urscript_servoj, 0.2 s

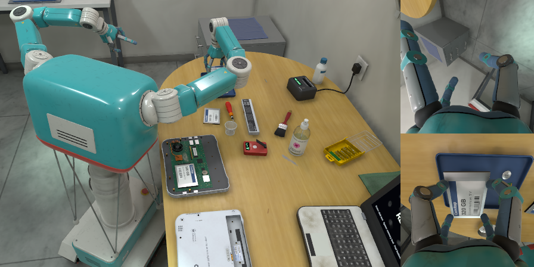R joints 88 52 -61 76 88 -98 -126, 584 -255 830, 3 1 -100, -98 20 -2, 87, tips 0 -50 123, 51 0 123, 0 50 124, -52 0 123. L joints 86 75 -57 132 -109 75 -97, 484 198 898, 60 -20 -77, -80 -9 -60, 60, tips 0 37 123, 96 0 108, 0 -36 123, -96 0 108. Torso joints 253. Base. Camera -665 -697 1674, 67 27 -69, 40 -92 3
servoj([1.5367, 0.9080, -1.0593, 1.3211, 1.5434, -1.7117, -2.2068]) # right
rq_move(79) # right
set_thumb([0.000, -0.050, 0.123]) # right
set_index([0.051, 0.000, 0.123]) # right
set_middle([0.000, 0.050, 0.124]) # right
set_ring([-0.052, 0.000, 0.123]) # right
servoj([1.5057, 1.3106, -0.9992, 2.3106, -1.9110, 1.3020, -1.7016]) # left
rq_move(135) # left
set_thumb([0.000, 0.037, 0.123]) # left
set_index([0.096, 0.000, 0.108]) # left
set_middle([0.000, -0.036, 0.123]) # left
set_ring([-0.096, 0.000, 0.108]) # left
set_torso([0.253])
set_base([0.000, 0.000, 0.0000])

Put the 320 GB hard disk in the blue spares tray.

servoj([1.5390, 0.8819, -1.0670, 1.2564, 1.5455, -1.7207, -2.2192]) # right
rq_move(109) # right
set_thumb([0.000, -0.017, 0.115]) # right
set_index([-0.002, 0.000, 0.104]) # right
set_middle([0.000, -0.002, 0.104]) # right
set_ring([0.001, 0.000, 0.104]) # right
servoj([1.5051, 1.3117, -0.9987, 2.3116, -1.9106, 1.3008, -1.7010]) # left
rq_move(134) # left
set_middle([0.000, -0.037, 0.123]) # left
set_ring([-0.097, 0.000, 0.108]) # left
